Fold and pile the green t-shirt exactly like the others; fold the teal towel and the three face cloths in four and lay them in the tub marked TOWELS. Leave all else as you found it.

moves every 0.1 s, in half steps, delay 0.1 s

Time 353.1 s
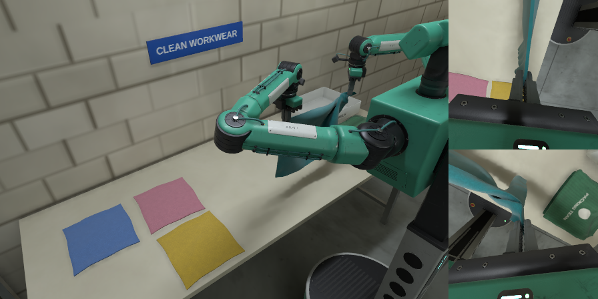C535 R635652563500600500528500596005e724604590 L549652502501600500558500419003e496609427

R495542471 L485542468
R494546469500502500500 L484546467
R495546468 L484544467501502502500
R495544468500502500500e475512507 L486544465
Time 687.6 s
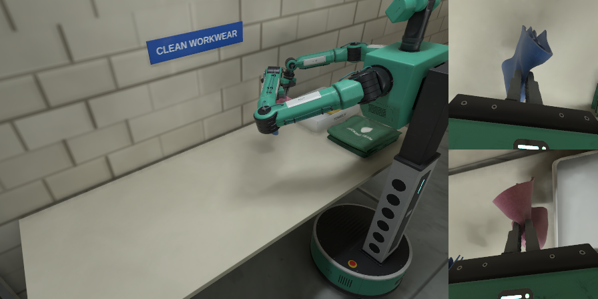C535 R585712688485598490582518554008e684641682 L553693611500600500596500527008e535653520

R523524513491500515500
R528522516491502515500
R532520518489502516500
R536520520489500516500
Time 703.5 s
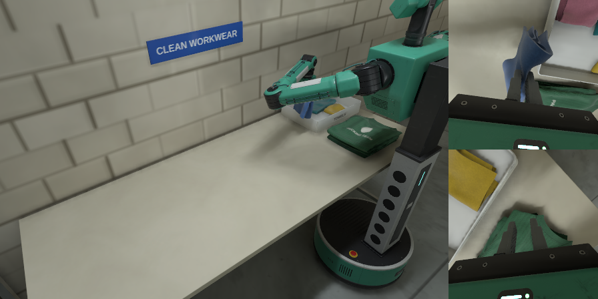C535 R718712680500600500599500488024e807632687 L608695653500600500583500555008e552657579

hold
hold
hold
hold
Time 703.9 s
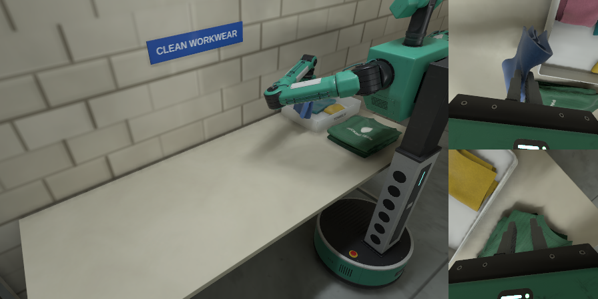C535 R718712680500600500599500488024e807632687 L608695653500600500583500555008e552657579

hold
L497510502500500503500
L493524508498500504500
L492532509496500505500
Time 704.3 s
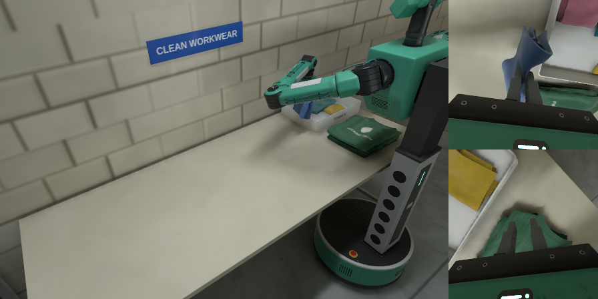C535 R718712680500600500599500488024e807632687 L607696653499600499583501555008e552657580

L492534509495500506500
L495534506495500509500
L497536502496500511500
L500538500494500512500
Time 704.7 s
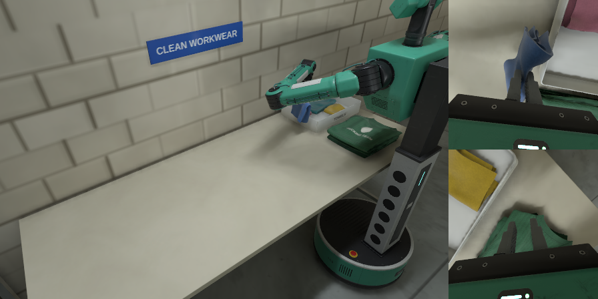C535 R718712680500600500599500488024e807632687 L606704656493600496583508555008e555660582

L503540500491498512500
L507538502491498515500e517496535
L511536504491500515500e514476545
L516530511489500516500e520472555
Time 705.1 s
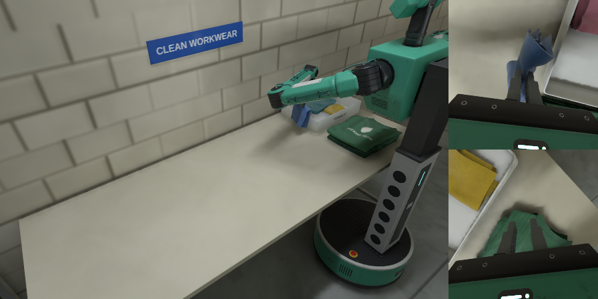C535 R718712680500600500599500488024e807632687 L607713656484598489582519554008e558661587

L524526514489500516500e529472564
L531522517489500516500e537474567
L533518520491500517500e544474570
L537518522489500516500e550468575
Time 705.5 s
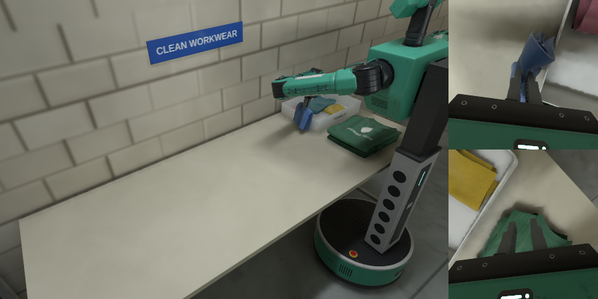C535 R718712680500600500599500488024e807632687 L612719660473595482579533552008e563655600

L540516525491500515500e555472571
L544516527493500513500e564488567
L545518528493500511500e566486563
L546520527495500509500e570494557
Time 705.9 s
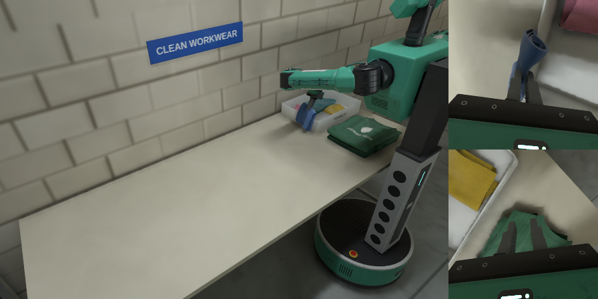C535 R718712680500600500599500488024e807632687 L621723666463590475575544550008e575650615

L548524529495500509500e572512548
L548530529e572524540
L546534527498500504500
L544532527
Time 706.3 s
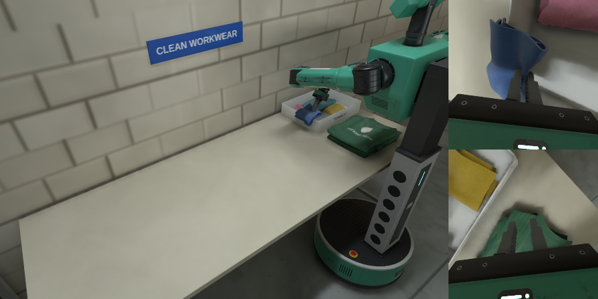C535 R718712680500600500599500488024e807632687 L632729673459587472572550548008e590652625

L542534525500502503500
L540534525
L538534523
L533534520
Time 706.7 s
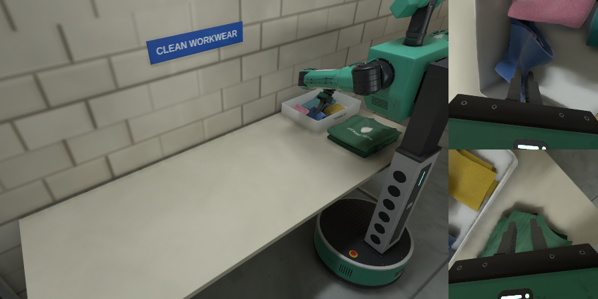C535 R718712680500600500599500488024e806632687 L641737679457586472572551547008e603657630

L531534517
L524534514
L521534511
L516532508
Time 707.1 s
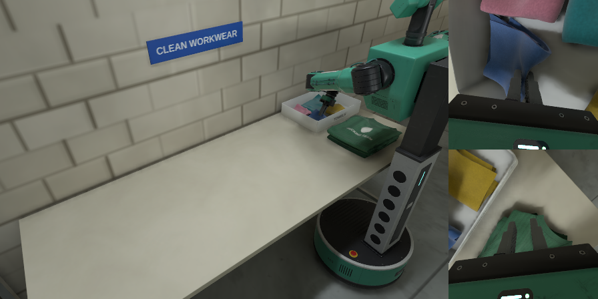C535 R718712680500600500599500488024e806632687 L647745683457586472572551547008e614662631

L511530504
L504518502
hold
hold
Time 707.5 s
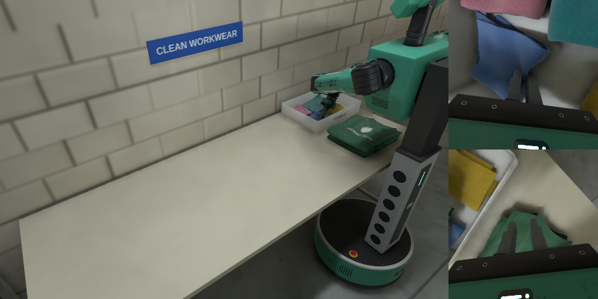C535 R718712680500600500599500488024e806632687 L649750685457586472572552547008e621666631

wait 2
L500500497
L503500498
L504502499
L506502501
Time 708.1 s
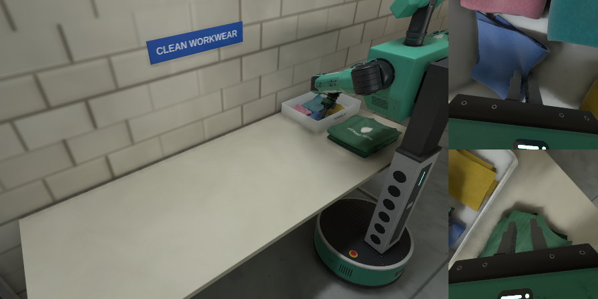C535 R718712680500600500599500488024e806632687 L650750685457586472571552547008e622666632

L506500501
L508500501
L508502501
L508502501
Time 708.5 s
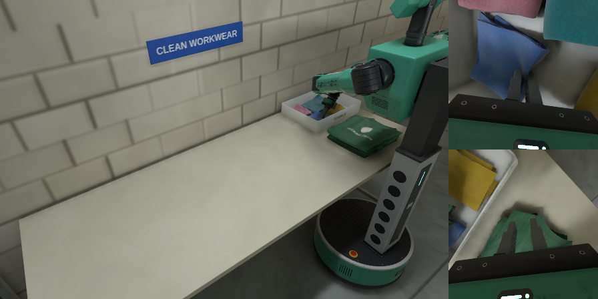C535 R718712680500600500599500488024e806632687 L651750686457586472571552547008e624666632

L508500501
L508500501
L506502501
L506502501
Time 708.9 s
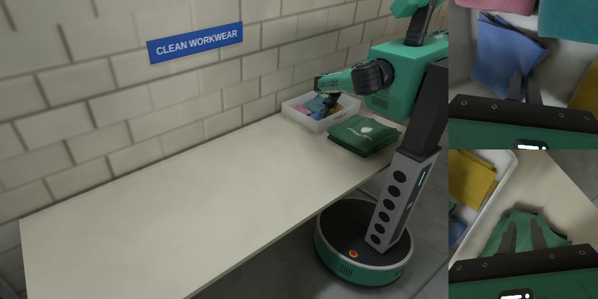C535 R718712680500600500599500488024e806632687 L653750686457585472571552547008e626666632

L506502501
L504502499
hold
hold
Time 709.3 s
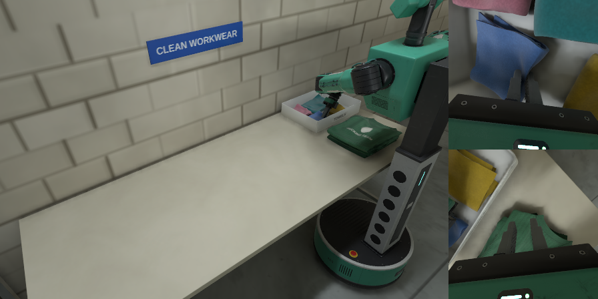C535 R718712680500600500599500488024e806632687 L654751687457585471571552547009e628667632

L502498496502500499516
hold
L499494498
L499490498
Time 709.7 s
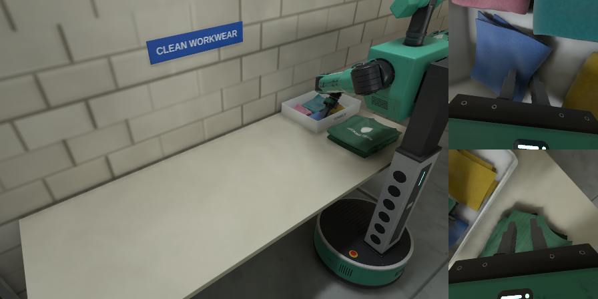C535 R718712680500600500599500488024e806632687 L654751687457586472571552547025e628667632

L502482499
L507476502
L512468506
L514464505
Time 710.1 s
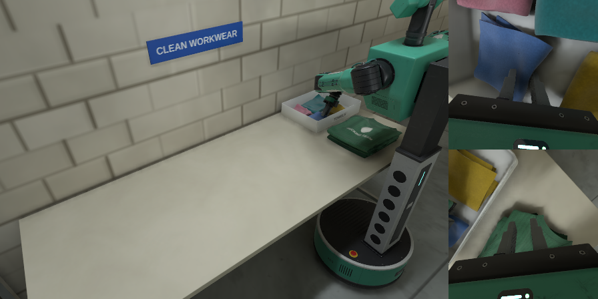C535 R718712680500600500599500488024e806632687 L655748688457586472572551547025e627665633

L508474501
hold
L499496498
hold
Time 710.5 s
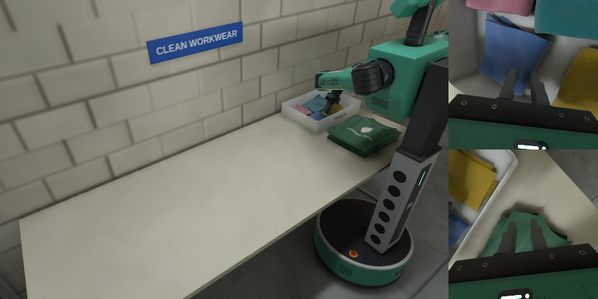C535 R718712680500600500599500488024e806632687 L656743689457586472572551547025e627663634

L500496497
L502492499
L502488499
L504484499
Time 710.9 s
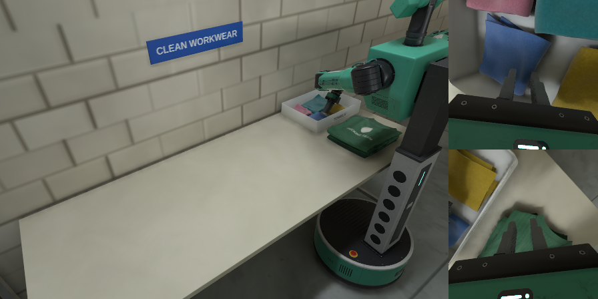C535 R718712680500600500599500488024e806632687 L657742689457586472572551547025e628663634

L504484499
L506482501
L503482500
L504482502
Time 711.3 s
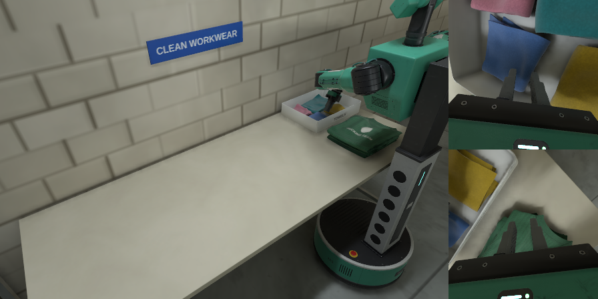C535 R718712680500600500599500488024e806632687 L658739690457586472572551547025e628661635

L503480500
L504478499
L502480499500500497500
L502480499502500496500
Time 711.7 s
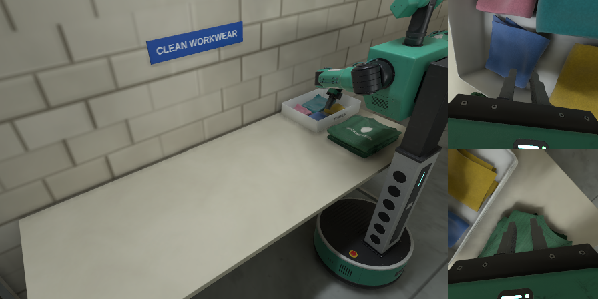C535 R718712680500600500599500488024e806632687 L659735690457586472572551547025e627660635

L502478499504500495500
L503480498504500495500e488484504
L500480497504500495500
L499480498504500495500
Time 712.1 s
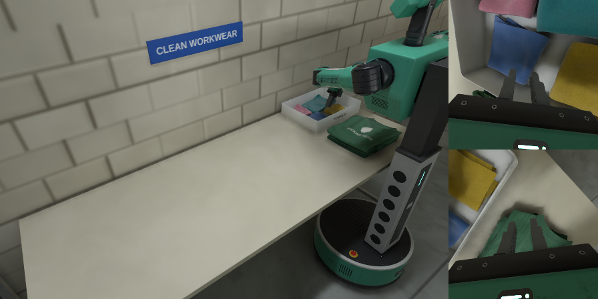C535 R718712680500600500599500488024e806632687 L659731691460588474573548548025e624657636

L499482496504500495500
L499482496505500494500
L498480497505500494500
L498482497505500494500
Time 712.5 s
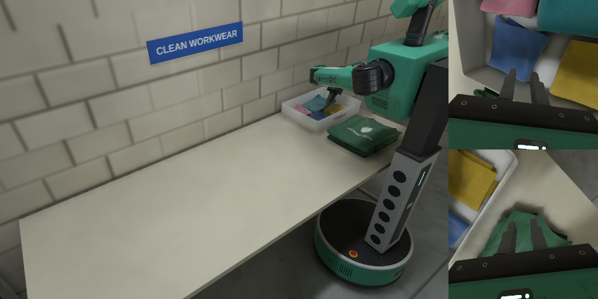C535 R718712680500600500599500488024e806632687 L659728691464590477575543549025e619655635

L498484497504498492500
L498484497504498492500
L496482495505500494500
L498482494505500494500
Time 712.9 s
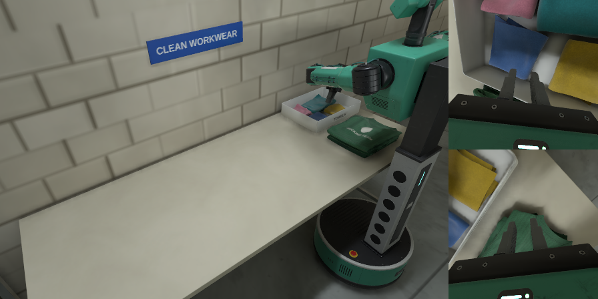C535 R718712680500600500599500488024e806632687 L659724691469593479577537551025e614654635

L499482496504500492500
L496482495504500492500
L496482495507500492500
L498484497507500492500
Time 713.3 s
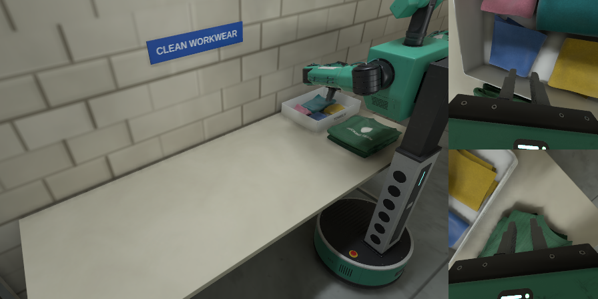C535 R718712680500600500599500488024e806632687 L658721690474595482579532552025e609653633

L496484495504500492500
L496484495504500492500
L496484495505500494500
L498486497505500494500
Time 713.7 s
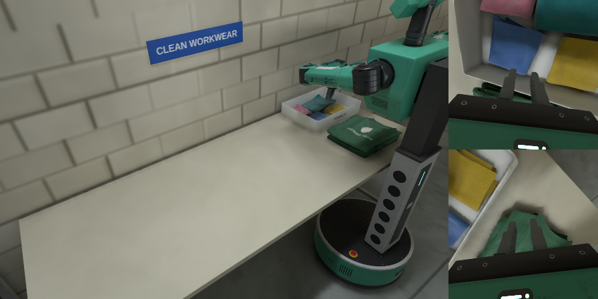C535 R718712680500600500599500488024e806632687 L658717690480597487581524554025e602652631

L498486494504500492500
L496484495504500492500
L496484495505500494500
L496486495505500494500
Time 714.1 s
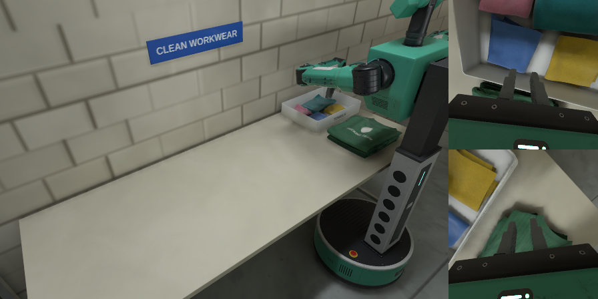C535 R718712680500600500599500488024e807632687 L657715689485598490582519554025e599652630

L499486496505500494500
L499486496505500494500
L496486495505500494500
L496486495505500494500
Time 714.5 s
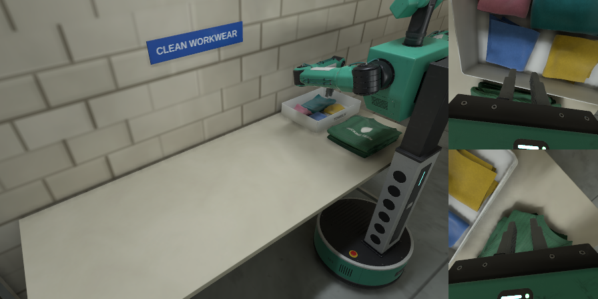C535 R718712680500600500599500488024e807632687 L657712689489599493583513555025e595651628

L499486496502500493500e489492496
L498488497502500493500
L498488497504500495500
L498488497505500496500
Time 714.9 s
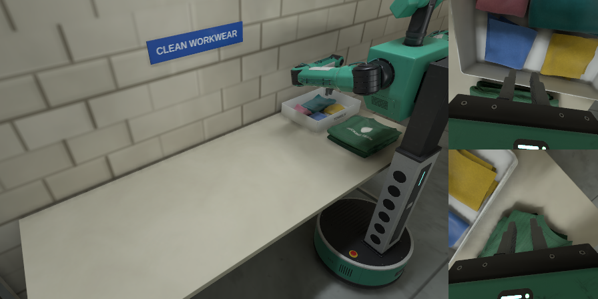C535 R718712680500600500599500488024e806632687 L657709689494600496583507555025e592650627

L498488497504500495500
L498490497504500495500
L499490496502500496500
L499490496502500496500
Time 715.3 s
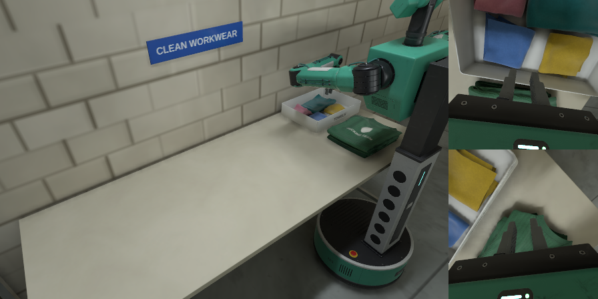C535 R718712680500600500599500488024e806632687 L656707689498600499583503555025e589650625

L498492497503500498500
L498494497
L499496496502500499500
hold
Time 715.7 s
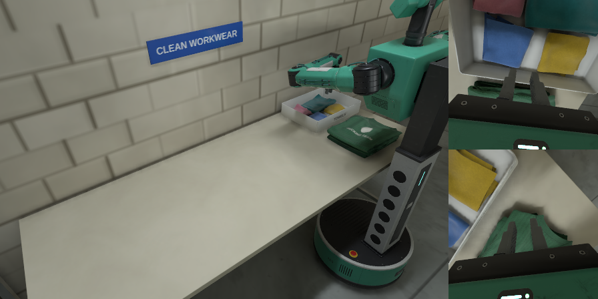C535 R718712680500600500599500488024e807632687 L656706689500600500584500555025e588650624

hold
R492498503500496500540 L491500505501500502500
R486498511500492500540 L483500513504502502500
R479498516500490500540 L476500518505502504500
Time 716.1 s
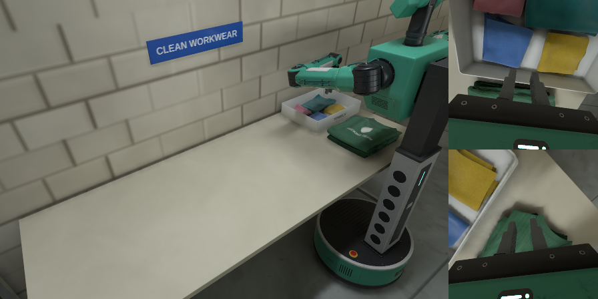C535 R718712680500600500599500489028e806632688 L655706689500600501584500555025e588650624

R478498517500490500523 L475500520505502504500
R475498517500488500500 L475502520507502502500
R475498520500486500500 L473502521507504502500
R473498521500486500500 L469502522508504504500
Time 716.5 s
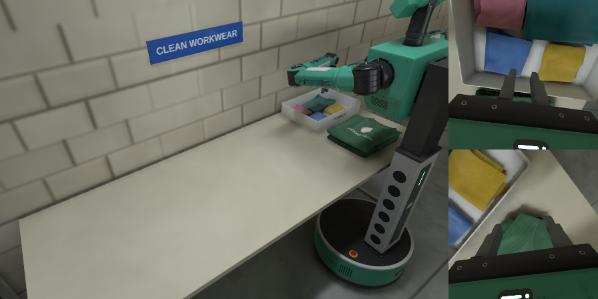C535 R713712684500600499600500497072e802633691 L650707694498600505584500554025e587650624

R472498522501484502500 L468500525508504504500
R470498523503484500500 L467502526509504505500
R468498525502484499500 L466502529509504505500e496488501
R468498527500484500500 L463502531509504505500
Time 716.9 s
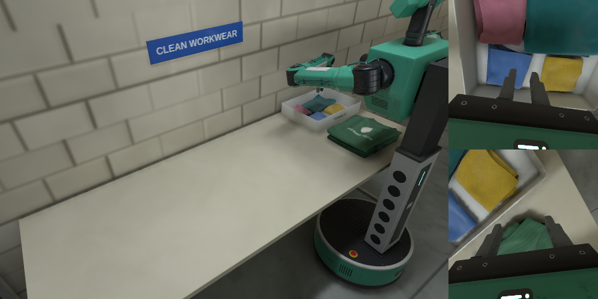C535 R707712690500600500600500508072e796633694 L644707700495599510586499551025e586649623

R468498527501482502500 L460502531508504504500
R465498527501482502500 L460504531509504505500
R465500527500482500500e463498518 L462506529511504504500
R464500528500482500500e463496518 L462506532511504504500
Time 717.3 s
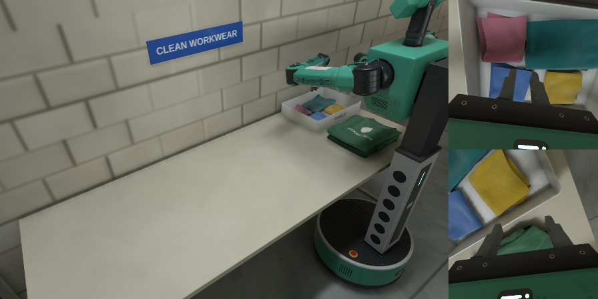C535 R700712696500600500598500521072e790634698 L636709707492598517588499548025e584647623

R465502530500480500500e462500517 L462508532509504505500
R465504530500480500500e464502515 L462512532509504505500
R465504530503482500500 L463516531511502504500
R465506530503482500500 L465522527511502504500
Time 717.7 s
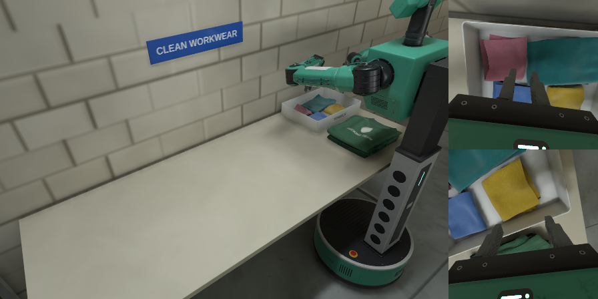C535 R693713703500600499594500535072e782634701 L628711715489597524589499545025e584648623

R464510528500482500500 L468528525509502505500
R467518526500484500500 L473534521508502504500
R470526526501486502500 L479540519507502502500
R474536522501488502500 L483544513505500504500
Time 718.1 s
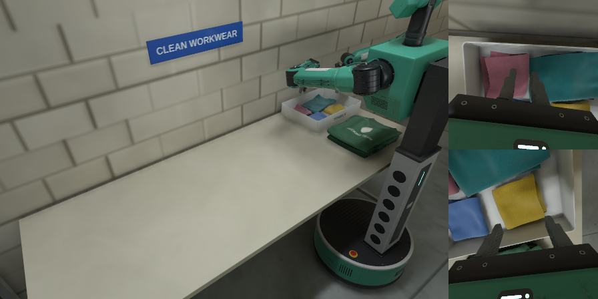C535 R685716710500600499588500547072e774635704 L621717721486594530590499544025e585651622

R479544516500490500500 L489546509505500504500
R483546511502494499500 L491544505e517522502
R486546508503496500500 L492542503503500500500e518520504
R489546506501496502500 L494540502503500500500e518520504
